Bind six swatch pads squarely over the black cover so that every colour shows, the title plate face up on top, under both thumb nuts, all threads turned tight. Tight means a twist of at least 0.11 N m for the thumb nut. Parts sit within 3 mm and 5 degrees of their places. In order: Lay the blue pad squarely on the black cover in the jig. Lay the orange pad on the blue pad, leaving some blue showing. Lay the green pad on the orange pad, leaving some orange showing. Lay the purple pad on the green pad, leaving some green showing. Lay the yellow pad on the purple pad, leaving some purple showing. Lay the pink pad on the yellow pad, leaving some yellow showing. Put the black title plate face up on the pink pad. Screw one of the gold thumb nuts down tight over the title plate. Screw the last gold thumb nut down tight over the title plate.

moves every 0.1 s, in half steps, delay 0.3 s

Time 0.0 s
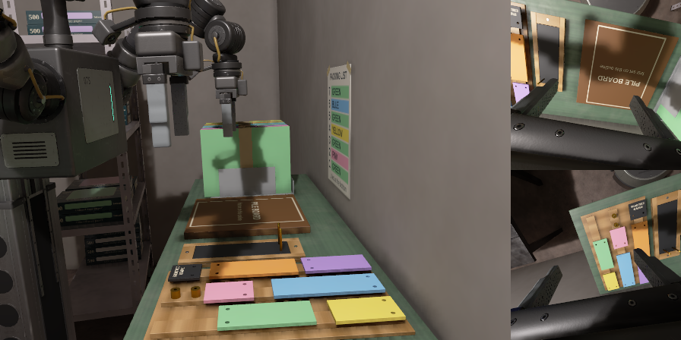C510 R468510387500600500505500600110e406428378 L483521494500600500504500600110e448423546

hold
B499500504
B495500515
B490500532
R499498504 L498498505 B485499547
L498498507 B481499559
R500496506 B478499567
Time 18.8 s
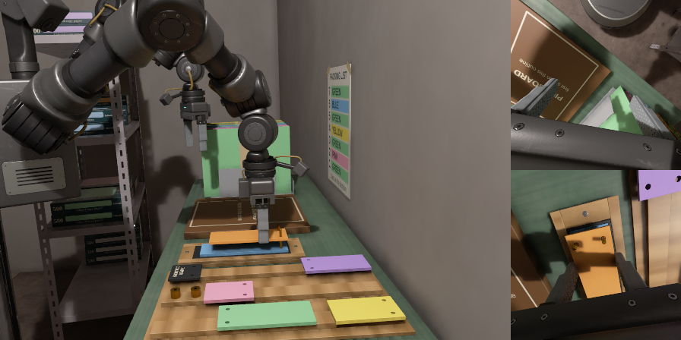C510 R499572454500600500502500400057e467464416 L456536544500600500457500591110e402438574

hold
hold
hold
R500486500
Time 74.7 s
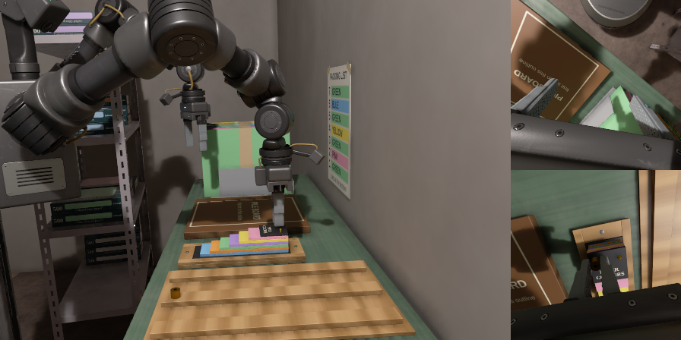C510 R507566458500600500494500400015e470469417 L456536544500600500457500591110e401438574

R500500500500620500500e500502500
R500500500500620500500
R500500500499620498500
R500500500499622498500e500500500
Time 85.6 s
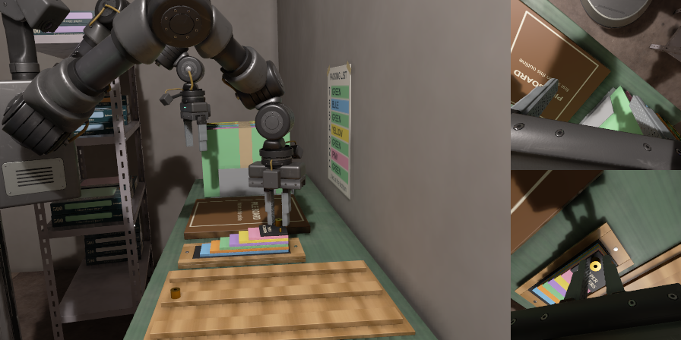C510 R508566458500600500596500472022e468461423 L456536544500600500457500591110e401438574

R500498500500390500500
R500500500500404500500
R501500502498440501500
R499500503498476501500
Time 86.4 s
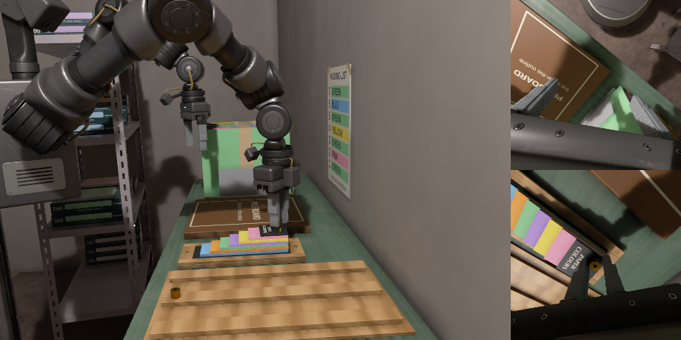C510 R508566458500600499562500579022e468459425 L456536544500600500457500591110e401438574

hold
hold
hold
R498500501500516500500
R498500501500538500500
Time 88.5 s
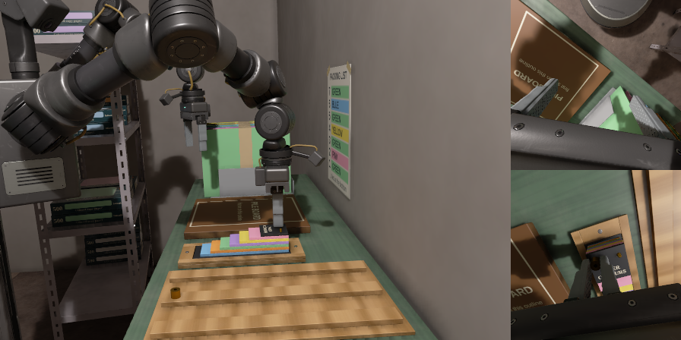C510 R507566458500600500483500401015e470470417 L456536544500600500457500591110e402438574

R501500502500620500500
R501500502500620500500
R500500500500622500500
R500500500500620500500e499494503
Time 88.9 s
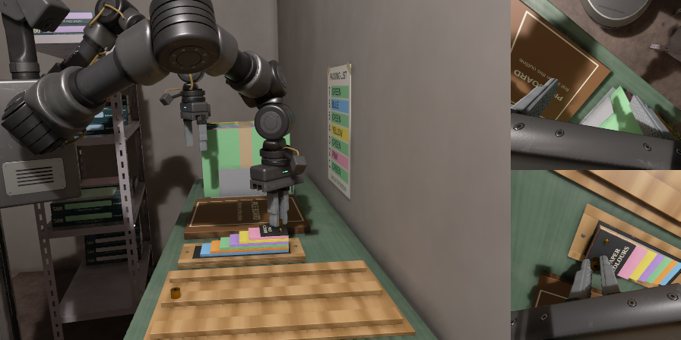C510 R508566458500600500416500446014e471472415 L456536544500600500457500591110e401438574

R500500500500620500500
R500500500500620500500
R500500500500622500500e500500500
R500500500500620500500
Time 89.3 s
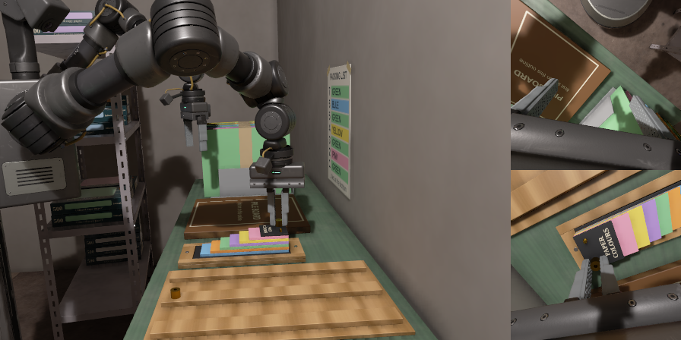C510 R508566458500600500404500526014e471473415 L456536544500600500457500591110e401438574

R500500500500612500500
R500500500500596500510
R500500500500560500507
hold
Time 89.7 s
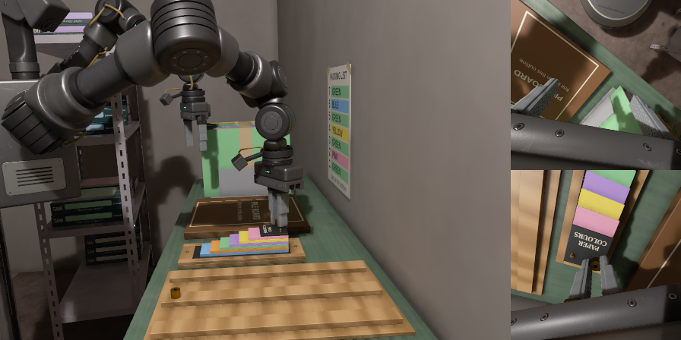C510 R508566458500600500455500589014e471473415 L456536544500600500457500591110e402438574

hold
R500498500499498498500
R500498500500484500500
R498500501500462500500
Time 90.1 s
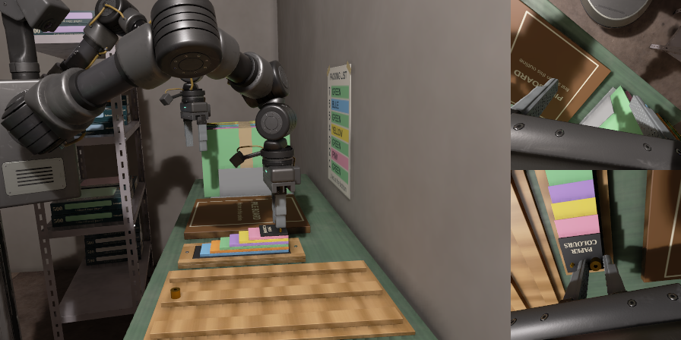C510 R508566458500600500489500599021e471474415 L456536544500600500457500591110e402438574

R498500501500428500500
R498500501500400500500
R501498502500384500500
R500498500500382500500
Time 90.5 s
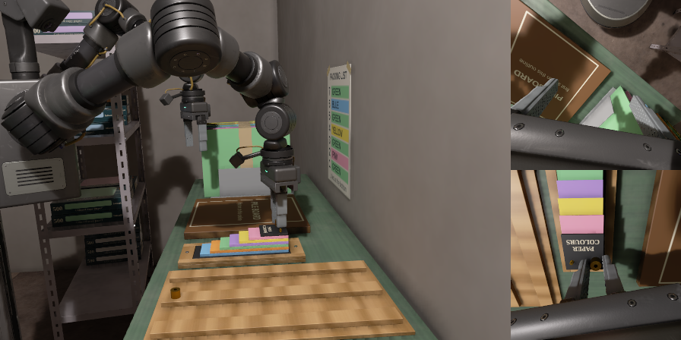C510 R508566458500600500472500596021e471473415 L456536544500600500457500591110e401438574

R498500501500380500500
R498500501500378500500
R498500501500378500500
R498498501500380500500e499488509
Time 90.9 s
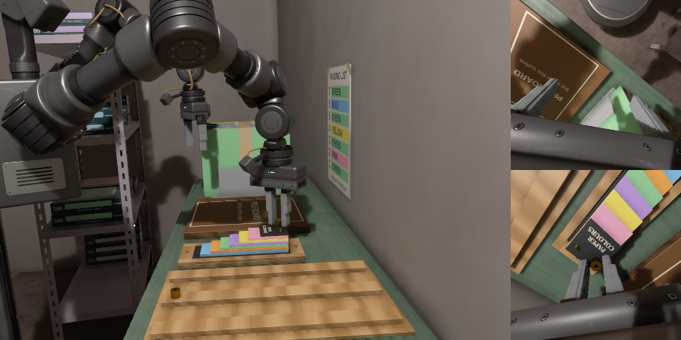C510 R508566458500600500412500548021e470470417 L456536544500600500457500591110e401438574

R500498500500380500500
R500500500500380500500
R500500500500380500500
R498500501500380500500
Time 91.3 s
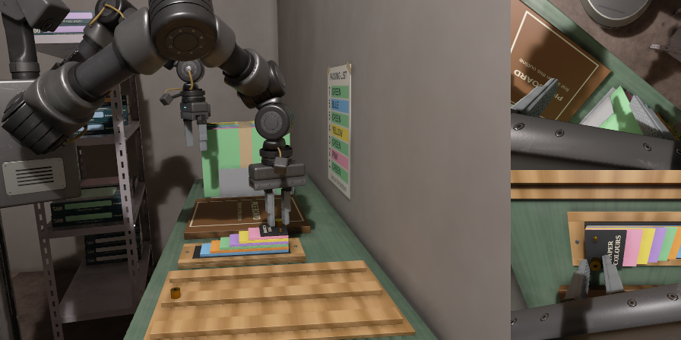C510 R507566459500600500406500466021e470467419 L456536544500600500457500591110e402438574

R499498498500380500500
R499500498500380500500
R500500500500378500500e495486510
R500500500500380500500e499500498
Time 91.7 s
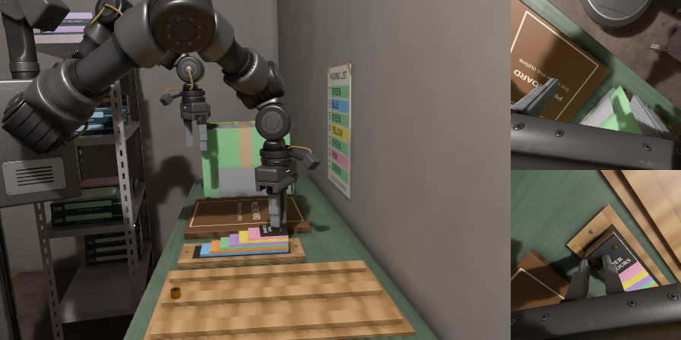C510 R507566458500600500462500408021e469463421 L456536544500600500457500591110e402438574

R500498500500380500500
R500500500500380500500e501504496
R500500500500378500500e499502496
R500500500500380500500
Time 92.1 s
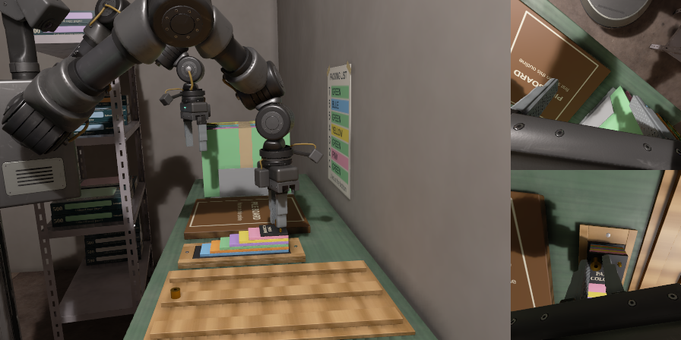C510 R507566458500600500543500410021e469461423 L456536544500600500457500591110e402438574

R502498499500384500500e499500498
R500498500500394500500
R500500500500432500500
R500500500500472500500
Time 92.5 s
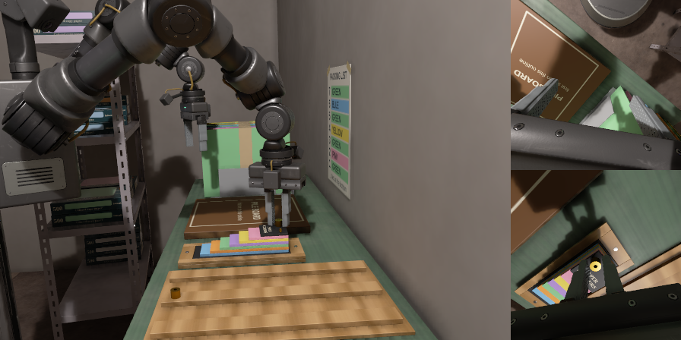C510 R508566458500600500596500471021e468461423 L456536544500600500457500591110e401438574

hold
R498500501500500500479
hold
hold
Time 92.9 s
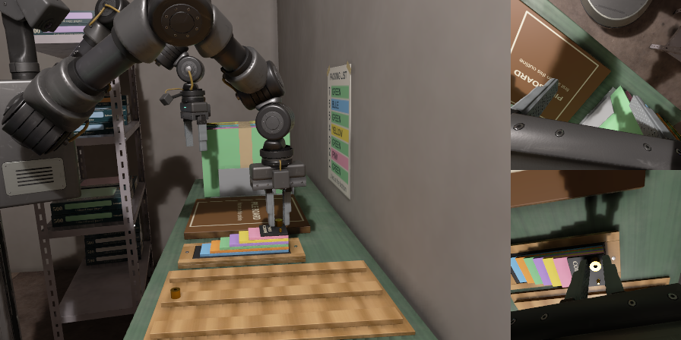C510 R508566458500600500599500512021e468460424 L456536544500600500457500591110e401438574

hold
R500500500500502500500
R500500500500516500500e502508493
R500500500500538500500
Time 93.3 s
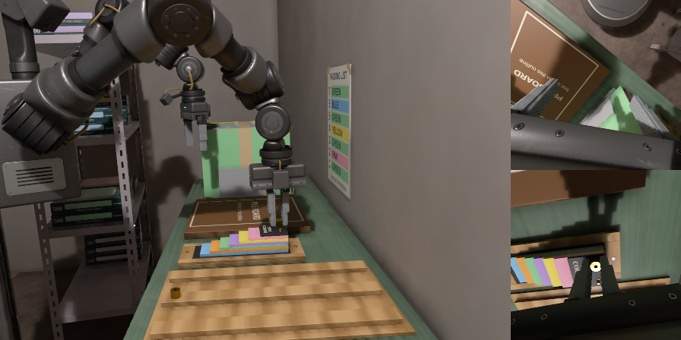C510 R508566458500600500599500511014e468460424 L456536544500600500457500591110e401438574

R500500500500572500500
R500500500500600500500
R500500500500614500500
R498500501500620500500
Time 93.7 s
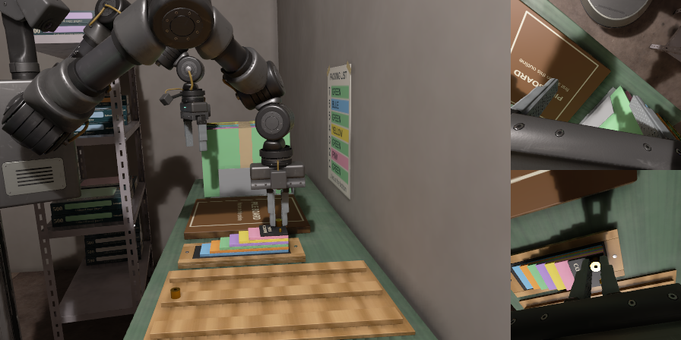C510 R508566458500600500600500494014e469462423 L456536544500600500457500591110e401438574

R498500501500620500500e503518484
R498500501500622500500
R500500500500620500500
R501500502500620500500
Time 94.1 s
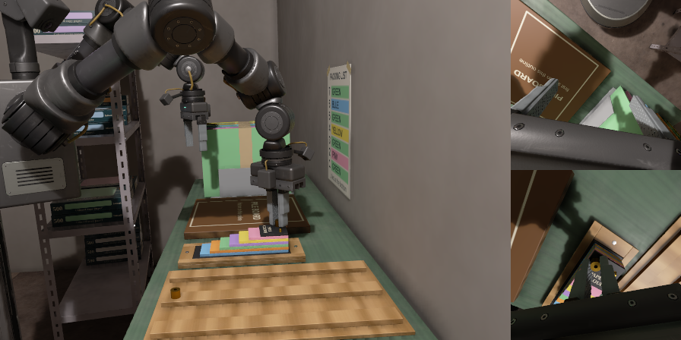C510 R507566458500600500566500424014e469464421 L456536544500600500457500591110e401438574

R501500502500620500500e504520488
R501500502500620500500
R500500500500620500500
R500500500499618498500
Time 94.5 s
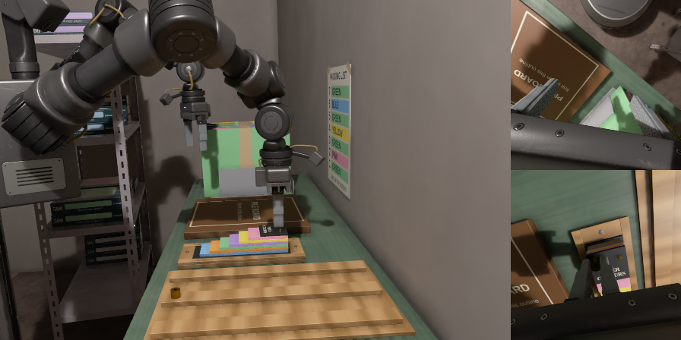C510 R507566458500600500488500401014e470467418 L456536544500600500457500591110e402438574

R501500502499618498500e503518490
R501500502500620500500
R500500500500622500500e500502500
R500500500500622500500
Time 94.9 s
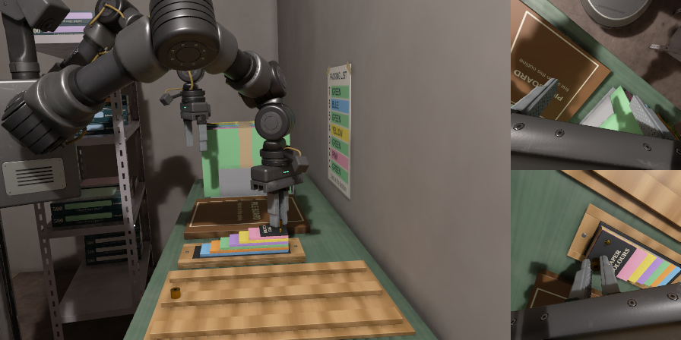C510 R508566458500600500419500442014e470471416 L456536544500600500457500591110e402438574

R500500500500622500500
R500500500500620500500e501504497
R500500500500616500500e500498500
R501500502500608500500
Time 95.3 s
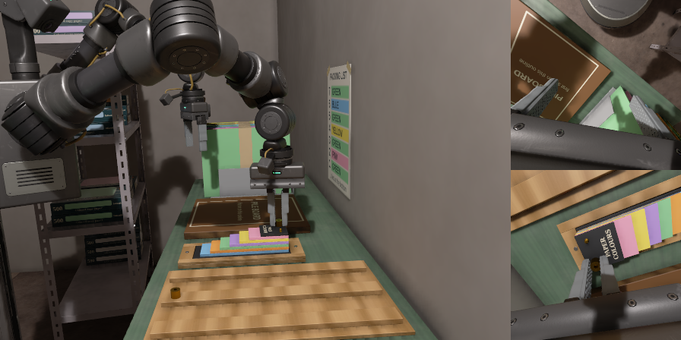C510 R508566458500600500402500522014e471472416 L456536544500600500457500591110e401438574

R501498502500580500500
R498498501500552500500
R498498501502526499500
hold
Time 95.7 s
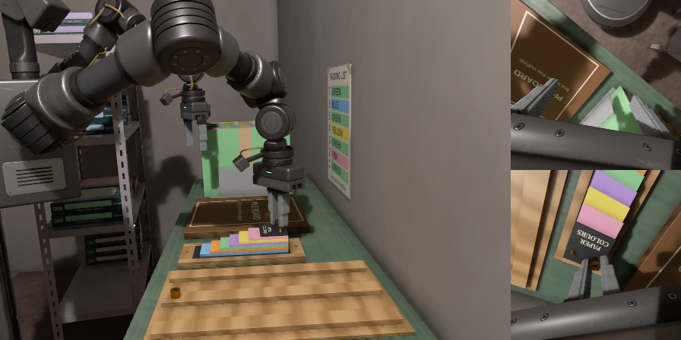C510 R508567458500600499444500583015e471473416 L456536544500600500457500591110e401438574

hold
hold
R500500500
R500500500498502501500
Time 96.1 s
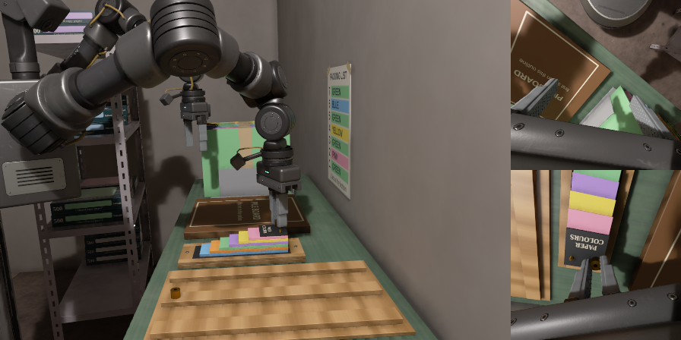C510 R508566458500600500459500591014e471473415 L456536544500600500457500591110e401438574

R500500500500516500500
R500500500500530500500
R499500498500536500500
R499500498500532500500
R500500500500522500500
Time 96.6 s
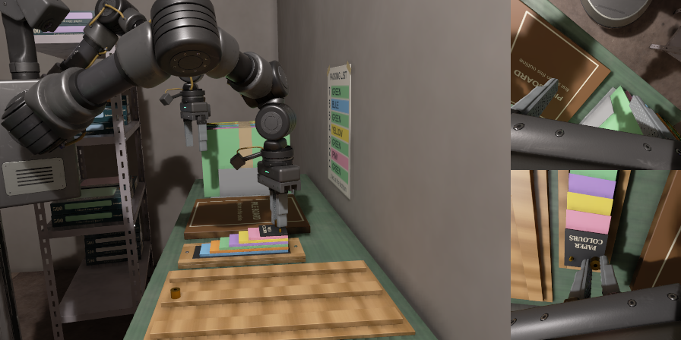C510 R508566458500600500465500594014e471473415 L456536544500600500457500591110e401438574

hold
hold
hold
R498498501500518500500
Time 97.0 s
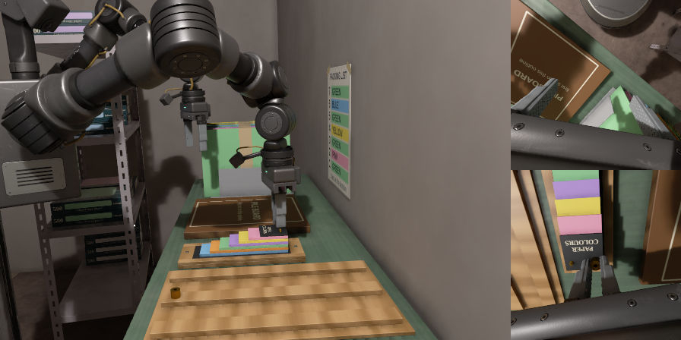C510 R508566458500600500483500598014e471474415 L456536544500600500457500591110e401438574

R498498501500532500500
R499500503500538500500
R501500502500534500500
R501500502500522500500
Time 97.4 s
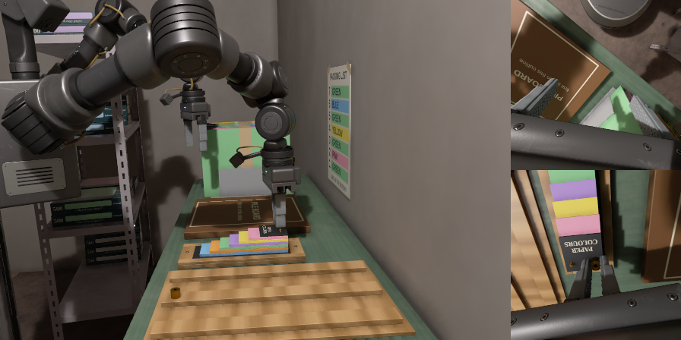C510 R508566458500600500490500599015e471474415 L456536544500600500457500591110e402438574

hold
hold
R500498500500500500510
R500498500500500500507
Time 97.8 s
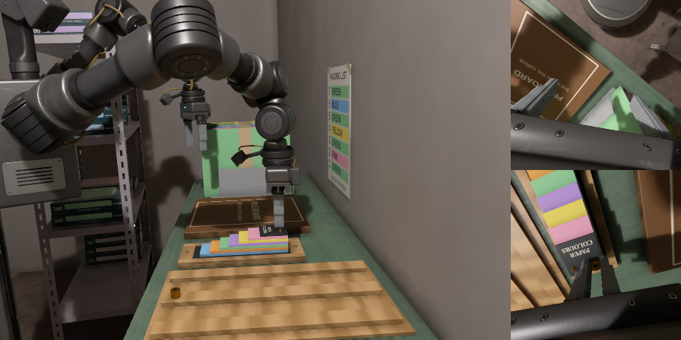C510 R508566458500600500509500600015e471475415 L456536544500600500457500591110e401438574

hold
hold
R498498501
R498488501
R497474497e489474499
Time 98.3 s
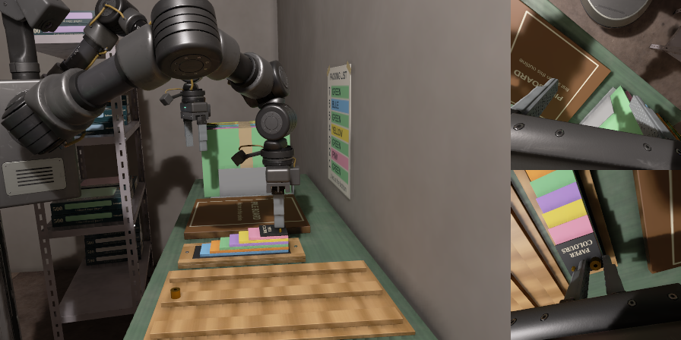C510 R508566458500600500509500600022e471474415 L456536544500600500457500591110e401438574

R483470481500490500500e477470483
R464472462500474500500
R450484447500448500500
R448494442500424500505
